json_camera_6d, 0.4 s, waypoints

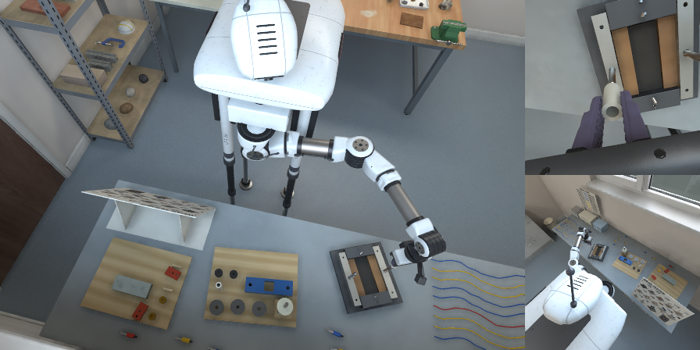R 479 308 1113, -3 48 88, -98 14 -11, 20. Base. Camera 1284, 3 -49 -87
{"arm": {"position": [0.479, 0.308, 1.113], "rotation": [0.179, 0.865, -0.469, -0.983, 0.142, -0.113], "gripper": 0.020}, "base": [0.000, 0.000, 0.000]}

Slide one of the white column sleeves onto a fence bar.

{"arm": {"position": [0.478, 0.314, 1.123], "rotation": [0.179, 0.865, -0.469, -0.983, 0.142, -0.113], "gripper": 0.000}, "base": [0.000, 0.000, 0.000]}
